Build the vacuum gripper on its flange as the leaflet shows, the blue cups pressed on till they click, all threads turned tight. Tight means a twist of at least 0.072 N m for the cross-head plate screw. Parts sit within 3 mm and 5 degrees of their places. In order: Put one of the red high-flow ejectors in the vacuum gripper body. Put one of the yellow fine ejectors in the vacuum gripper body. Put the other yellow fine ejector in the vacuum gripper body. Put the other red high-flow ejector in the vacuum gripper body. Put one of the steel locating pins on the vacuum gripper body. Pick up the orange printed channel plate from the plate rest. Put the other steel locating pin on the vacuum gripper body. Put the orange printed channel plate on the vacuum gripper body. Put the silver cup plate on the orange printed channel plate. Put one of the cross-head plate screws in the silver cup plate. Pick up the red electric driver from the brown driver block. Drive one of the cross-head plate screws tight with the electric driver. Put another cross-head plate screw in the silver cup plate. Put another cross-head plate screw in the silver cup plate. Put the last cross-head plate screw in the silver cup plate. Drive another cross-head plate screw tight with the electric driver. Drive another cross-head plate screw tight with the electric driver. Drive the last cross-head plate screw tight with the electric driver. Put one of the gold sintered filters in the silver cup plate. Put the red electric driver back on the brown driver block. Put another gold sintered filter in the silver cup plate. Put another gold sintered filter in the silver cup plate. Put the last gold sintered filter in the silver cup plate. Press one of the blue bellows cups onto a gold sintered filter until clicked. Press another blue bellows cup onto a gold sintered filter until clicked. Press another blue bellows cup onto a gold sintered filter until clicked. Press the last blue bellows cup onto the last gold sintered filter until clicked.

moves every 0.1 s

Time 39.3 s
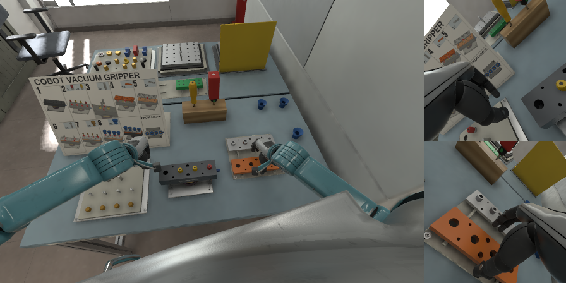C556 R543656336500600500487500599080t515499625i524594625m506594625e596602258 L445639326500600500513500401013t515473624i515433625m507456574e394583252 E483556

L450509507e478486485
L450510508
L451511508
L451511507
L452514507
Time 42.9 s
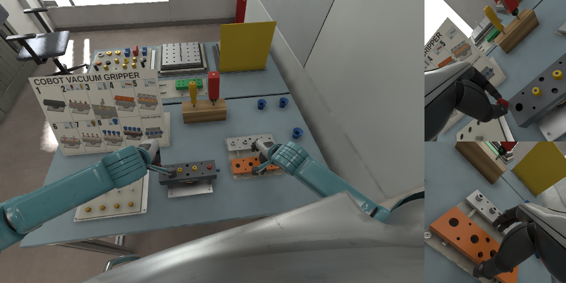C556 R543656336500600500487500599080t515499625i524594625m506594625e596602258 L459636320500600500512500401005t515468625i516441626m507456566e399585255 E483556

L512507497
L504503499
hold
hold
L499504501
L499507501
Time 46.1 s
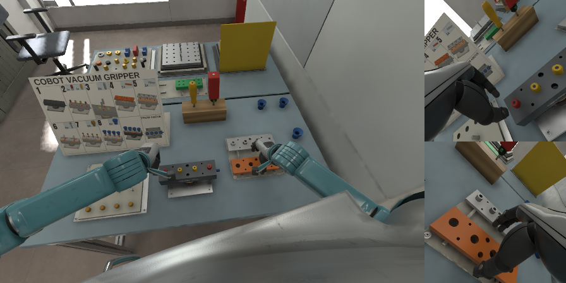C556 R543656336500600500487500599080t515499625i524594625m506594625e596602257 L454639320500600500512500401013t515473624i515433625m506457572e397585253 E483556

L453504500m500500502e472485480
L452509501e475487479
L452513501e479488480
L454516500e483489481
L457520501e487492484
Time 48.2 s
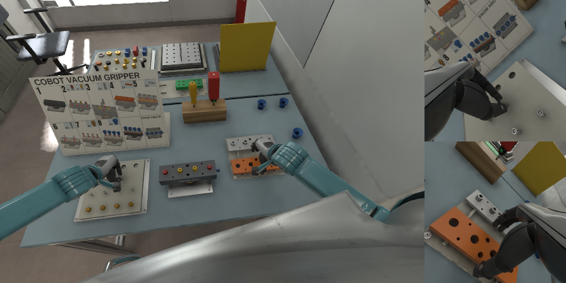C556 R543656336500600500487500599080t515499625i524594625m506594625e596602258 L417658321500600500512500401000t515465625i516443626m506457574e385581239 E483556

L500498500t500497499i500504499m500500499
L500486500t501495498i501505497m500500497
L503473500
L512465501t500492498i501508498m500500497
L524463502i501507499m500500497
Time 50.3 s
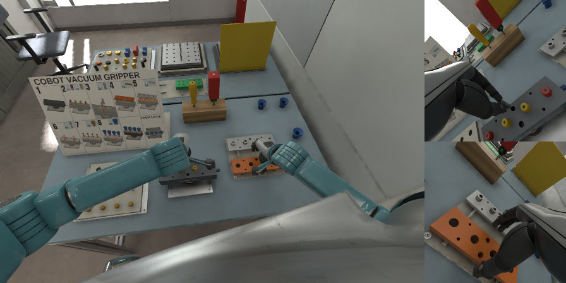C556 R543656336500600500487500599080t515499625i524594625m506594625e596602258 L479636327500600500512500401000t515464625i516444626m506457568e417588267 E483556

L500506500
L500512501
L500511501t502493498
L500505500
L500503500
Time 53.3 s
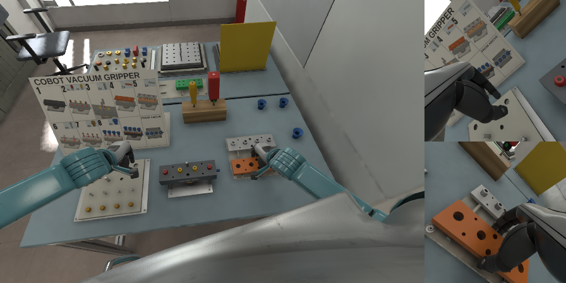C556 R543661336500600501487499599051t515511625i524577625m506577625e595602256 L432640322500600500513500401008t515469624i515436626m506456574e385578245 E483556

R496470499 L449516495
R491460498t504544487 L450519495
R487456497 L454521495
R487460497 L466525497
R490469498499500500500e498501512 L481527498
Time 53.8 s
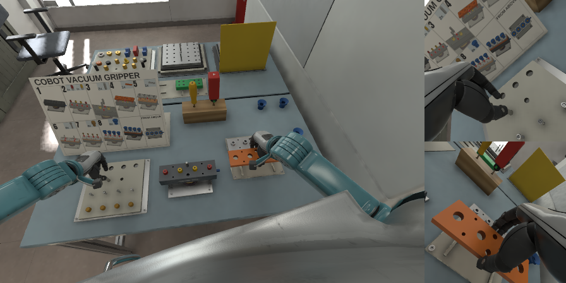C556 R539642334500600501487499599051t515511625i523577625m506577625e595602260 L408651319500600500513500401008t515469624i515436626m506456574e380574235 E483556

R495482500 L493523499
R498494500 L498515500
L501508499
hold
L500500500
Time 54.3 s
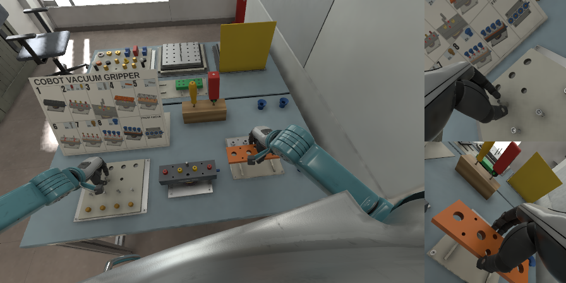C556 R537637334500600500487500599051t515511625i523577625m506577625e595602262 L406658319500600500513500401008t515469624i515436626m506456574e381577235 E483556

hold
Lt500497500i500504500
L500500501t500495500i500507500
Lt500495500i501507500
Lt500495500i501507500
L500501500t500499500
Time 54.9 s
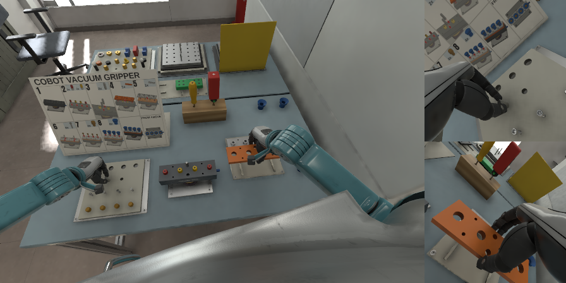C556 R537637334500600500487500599051t515511625i523577625m506577625e595602262 L406658319500600500513500401001t515465625i516443627m506456574e381577236 E483556

Lt501496498i501506497m500500499
Lt501494498i501507497m500500497
Li501505498
L500497500m500500497
L500486500m500500497
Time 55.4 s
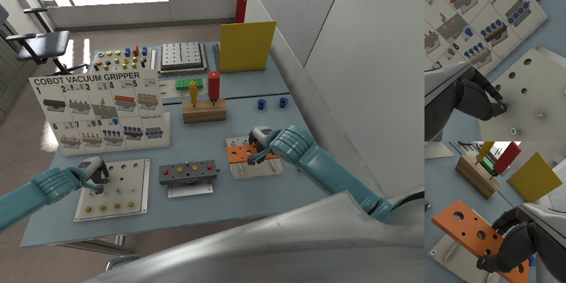C556 R537637334500600500487500599051t515511625i523577625m506577625e595602262 L406658319500600500513500401000t515465624i516444626m506456571e381577236 E483556

L502473500e490484499
L513466500m500500497
L526466500
L539473500
L546481499
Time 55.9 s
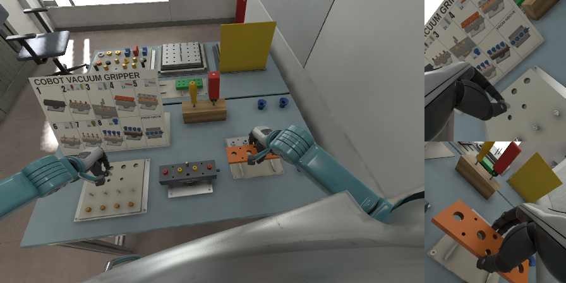C556 R537637334500600500487500599051t515511625i523577625m506577625e595602262 L416642319500600500513501401000t515465624i516444626m506456567e379573237 E483556

L549485499
L549485499
L549486499e518511523
L549488499
L549491500500501500500
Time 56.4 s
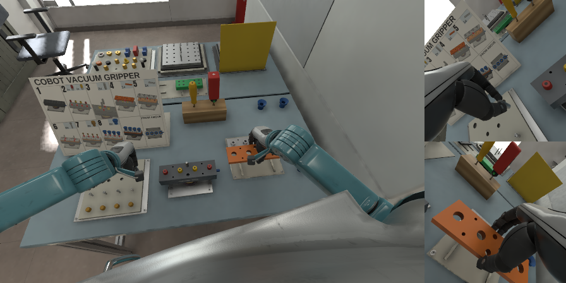C556 R537637334500600500487500599051t515511625i523577625m506577625e595602262 L442635319500600500513500401000t515465624i516444626m506456567e388579248 E483556

L550494499
L551497499e533514525
L550499499e536513525
L549500499e538513522
L547501499e538511518
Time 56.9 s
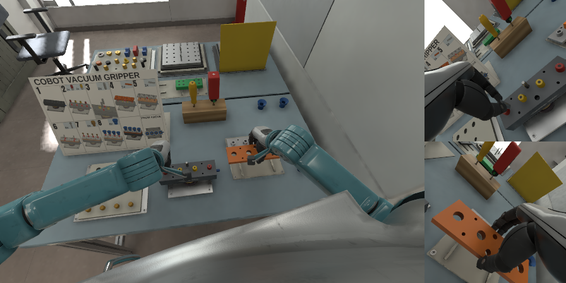C556 R537637334500600500487500599051t515511625i523577625m506577625e595602262 L469633318500600500513500401000t515465624i516444626m506456567e406587260 E483556

L536506499
L522510500
L510508500
hold
hold
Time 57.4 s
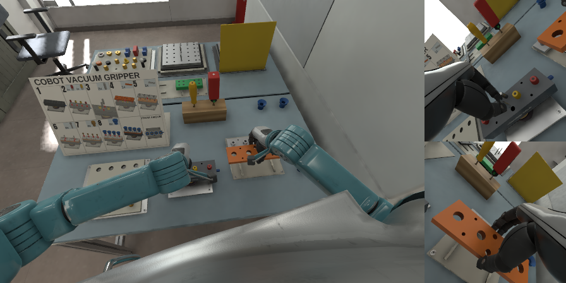C556 R537637334500600500487500599051t515511625i523577625m506577625e595602262 L480636318500600500513500401000t515465624i516444626m507456567e416590263 E483556

hold
L500506500
L499512500
L499510500
L500506500
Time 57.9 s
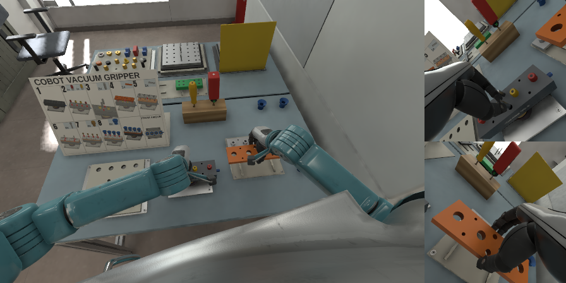C556 R537637334500600500487500599051t515511625i523577625m506577625e595602262 L480640318500600500512500401000t515465624i516444626m507456567e416591262 E483556

L500504500
L501504500
L500506500
L500507499
L500505500
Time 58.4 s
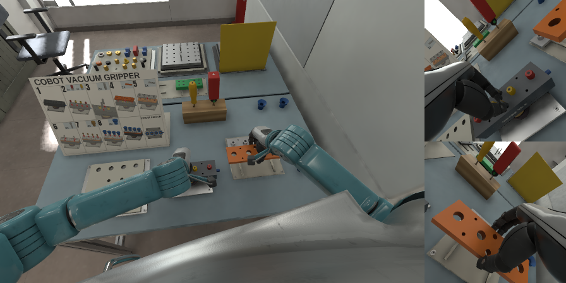C556 R537637334500600500487500599051t515511625i523577625m506577625e595602262 L480643318500600500512500401000t515465624i516444626m506456567e416592261 E483556

L500502500
hold
hold
L500501500t500498499i500503499
Lt500499500i500501500
Lt500501500i500499500
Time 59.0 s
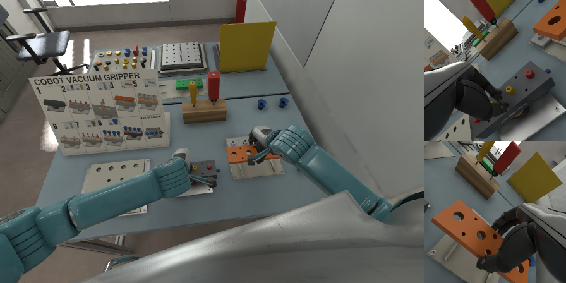C556 R537637334500600500487500599051t515511625i523577625m506577625e595602262 L480643318500600500512500401001t515465624i516443626m507456567e416592261 E483556

Lt500502500i500498500
Rt502544487m499479493 Lt500502500i500498500
Lt500503500i500497500
L500497500t500508500i499491499m500500502
L499493500t500507500i499491499m500501504
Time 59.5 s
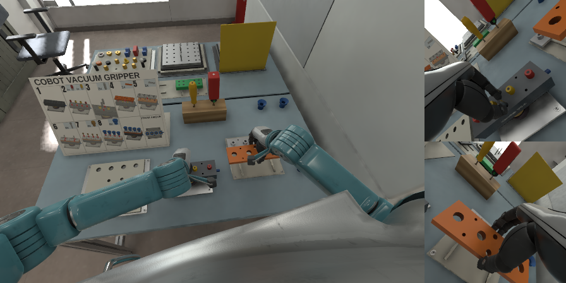C556 R537637334500600500487500599051t514511625i523577625m505577625e595602262 L480643318500600500512500401008t515470625i516439626m507456568e416592261 E483556

L494485499t500504500m500500505
R498500499 L487479498i500498500m500501503e486491503
R485499497 L473483496m500500502e474489496
R469499494 L460493494m500500502e465489485
R457499491 L452498492e461489478
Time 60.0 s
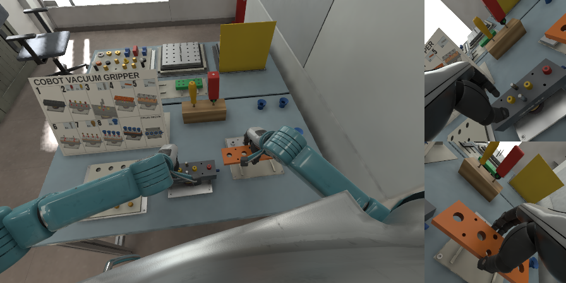C556 R531637333500600500487500599051t514511624i523577625m505577625e589604263 L469636316500600500512501401014t515474625i516433625m507457573e406588259 E483556

R451500489 L451500492e462487476
R449499489 L452502492e464485475
R448499490 L453503493
R448499490e461505511 L453505492
R448499489500500501500e469500522 L452507492
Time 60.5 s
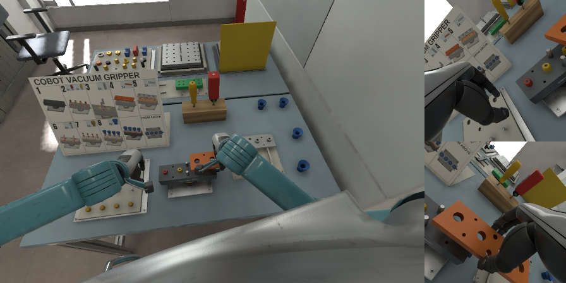C556 R504637327500600500487500599051t514511624i523577625m505577625e567610266 L443637312500600500512500401014t515474625i516433625m507457574e387580244 E483556

R449499489t505544487e469497523 L453508493
R452500490e464498513 L456510493
R459503491e466498504 L462509494
R470506493 L471507494
R485504497 L484503497
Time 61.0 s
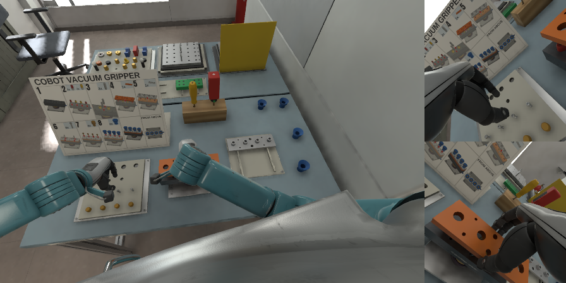C556 R481638322500600500487500599051t515511624i523577625m505577625e551609273 L422641309500600500512500401014t515474625i516433625m507457574e378572232 E483556

R495502499 L495501499
R500500500
hold
hold
hold
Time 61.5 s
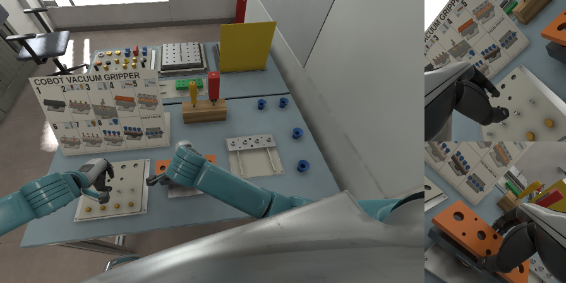C556 R479639322499600500487500599051t515511624i523577625m505577625e550609272 L421641308500600500512500401014t515474625i516433625m507457574e377571231 E483556

R501501502
R501503504500500501500
R500503503
R500503501
R499504500
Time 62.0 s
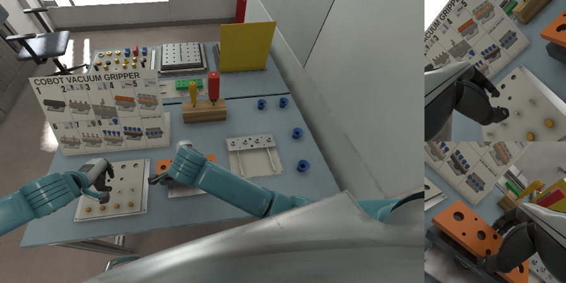C556 R480641323498600500487500599051t515511624i523577625m505577625e550609272 L421641308500600500512500401014t515474625i516433625m507457574e377571231 E483556

R500506500
R500507500
R500507500
R500507499
R500507499
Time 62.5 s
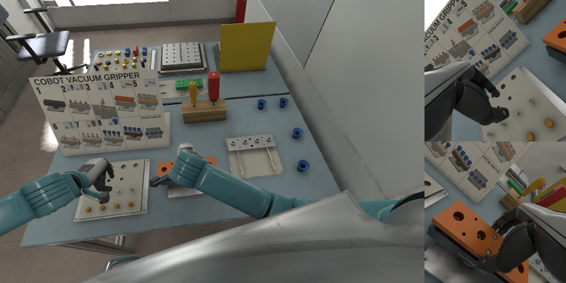C556 R480644323498600500487500599051t515511624i523577625m505577625e551610272 L421641308500600500512500401014t515474625i516433625m507457574e377571231 E483556

R500507500
R500507500
hold
R500501500
hold
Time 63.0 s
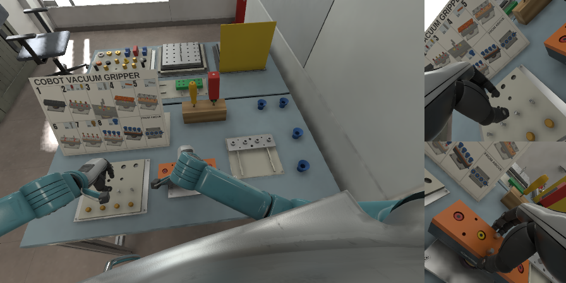C556 R479647323498600500487499599051t515511624i523577625m505577625e551610271 L421641308500600500512500401014t515474625i516433625m507457574e377571231 E483556

hold
Lt500501500i499498500
Lt500509502i499489502
Lt500522502i499475502
Lt500532499i500468498
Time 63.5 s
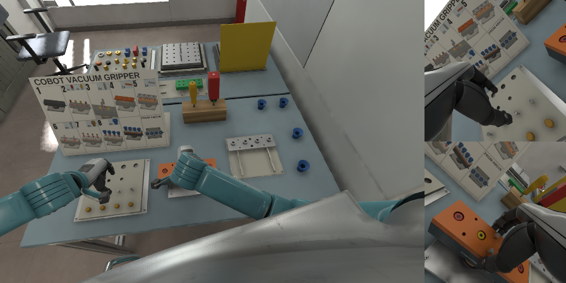C556 R479647323498600500487499599051t515511624i523577625m505577625e551610271 L421641308500600500512500401040t515489627i514413628m507457574e377571231 E483556

Lt500528497i501475496
hold
hold
Lt500503499
hold
